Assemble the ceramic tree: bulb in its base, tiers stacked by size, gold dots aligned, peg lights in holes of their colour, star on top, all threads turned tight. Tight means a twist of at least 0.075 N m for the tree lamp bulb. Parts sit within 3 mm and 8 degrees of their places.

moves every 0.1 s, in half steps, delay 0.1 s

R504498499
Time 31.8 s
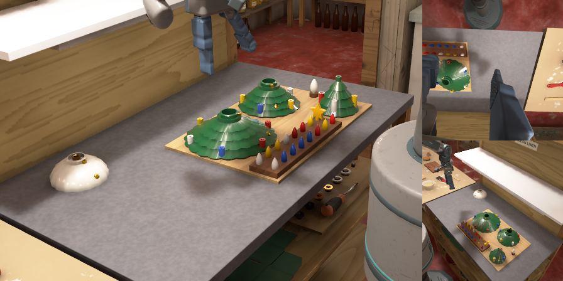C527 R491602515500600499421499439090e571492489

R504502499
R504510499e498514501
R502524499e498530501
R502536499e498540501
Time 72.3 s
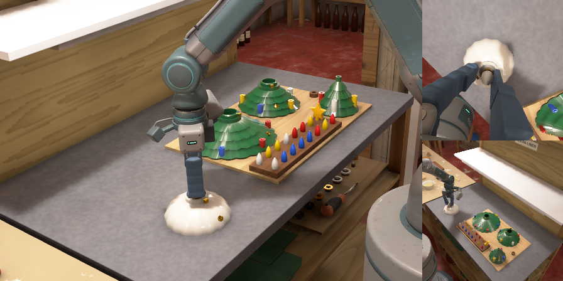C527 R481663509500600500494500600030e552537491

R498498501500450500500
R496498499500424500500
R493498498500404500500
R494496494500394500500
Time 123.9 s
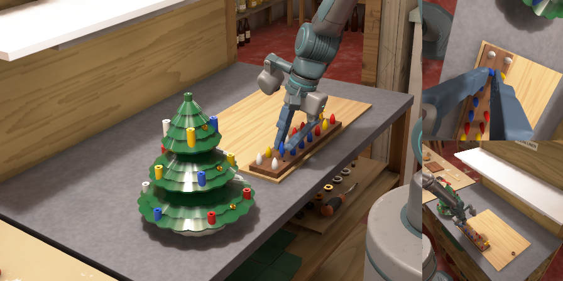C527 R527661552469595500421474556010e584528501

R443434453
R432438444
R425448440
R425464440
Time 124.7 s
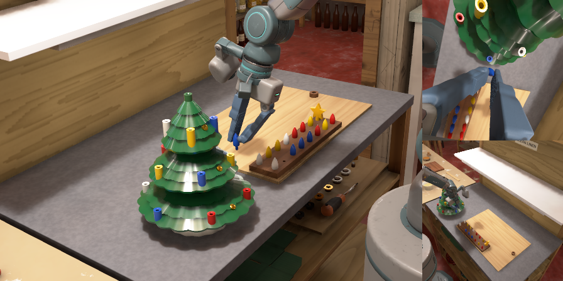C527 R500649531470595501421475556010e582527491

R491516490
R499506496
hold
hold
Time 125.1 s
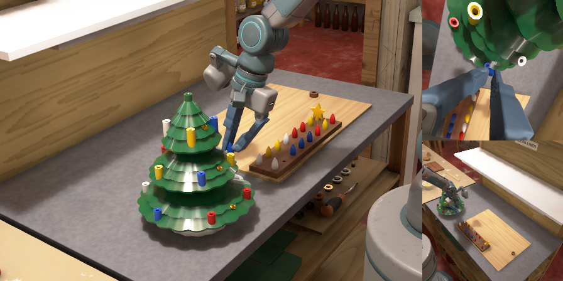C527 R499651529469595500421474556010e580527492

hold
hold
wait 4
R497506497
R494514494
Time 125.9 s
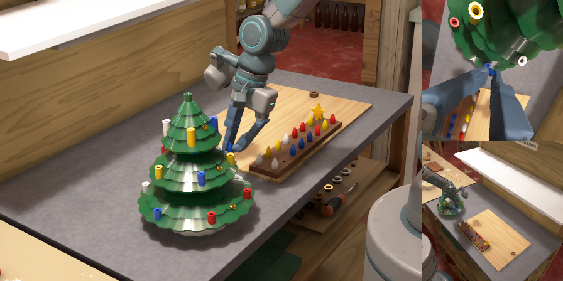C527 R498652529469595500421474556010e579527492

R496518495
R501520496
R501518497
R502514499
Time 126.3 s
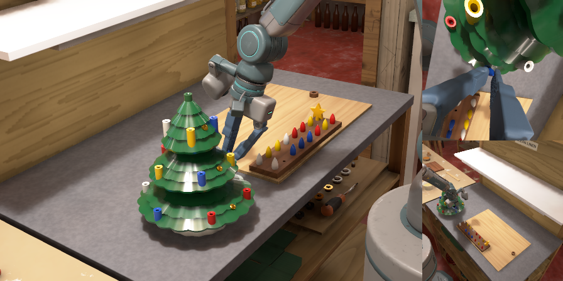C527 R498656528469595500421474556010e577528493

R502508499
hold
hold
hold
hold
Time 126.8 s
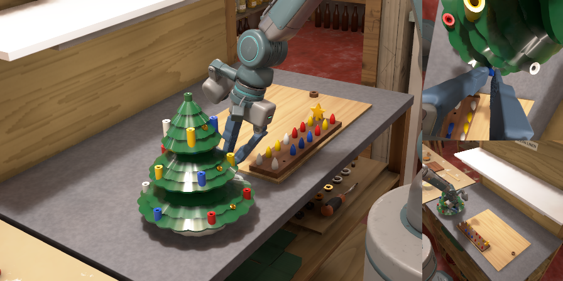C527 R497658528469595500421474556010e575529494

R503496501500500500510
hold
R504498499
hold
R502496499
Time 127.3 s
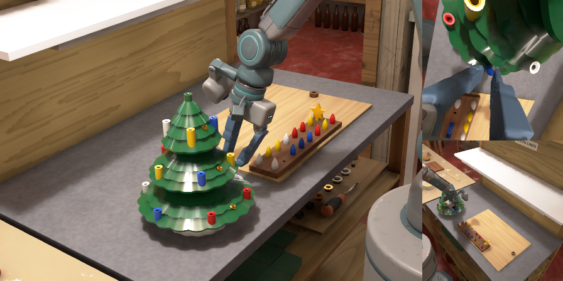C527 R498658529469595500421474556020e575529494

R500486500
R500474500
R502460499
R506450505
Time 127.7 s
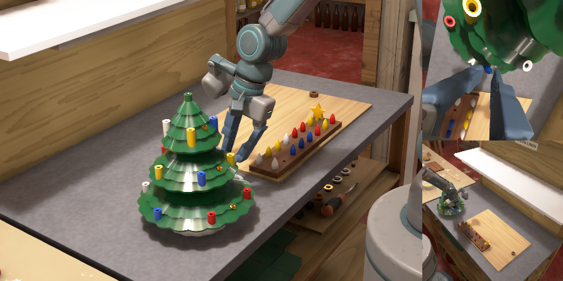C527 R497653529469595500421474556020e578528492

R517450520502494499500
R529462539505488496500
R540484553507484496500
R546510561509482495500
